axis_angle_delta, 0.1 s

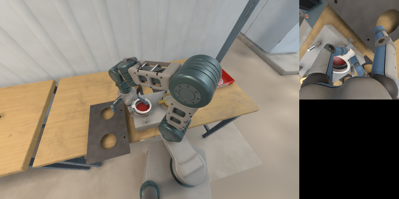R 324 328 134, 0 -1 -100, 93 37 0, 16, tips 0 -18 156, 98 0 155, 0 17 155, -98 0 155. Base. Head 7 55. Camera 11 173 685, 56 7 -82, 13 -99 0

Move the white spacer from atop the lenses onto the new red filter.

position: 0.1 -0.3 -1.2; rotation: 0.76 -0.63 0.14 0.1; gripper: 0.1; thumb: 0.0 1.6 -0.9; index: 0.0 0.0 0.0; middle: 0.0 -2.5 -1.5; ring: 0.0 0.0 0.0
base: 0.0 0.0 0.0
head: -0.1 -0.1
